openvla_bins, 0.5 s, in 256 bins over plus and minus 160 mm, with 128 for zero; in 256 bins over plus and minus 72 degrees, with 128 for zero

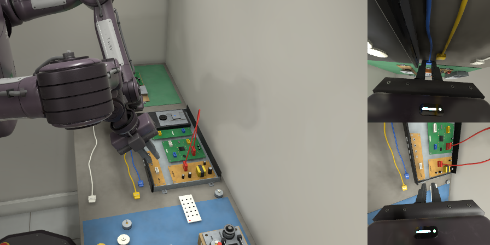R -85 90 983, 42 64 64, 87 -50 -7, 12. L -216 -44 1317, -24 17 96, -96 10 -26, 14. Base. Camera 774, 7 -80 -59

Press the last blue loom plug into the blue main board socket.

117 138 146 100 126 138 28 128 116 118 99 131 120 0 128 128 128
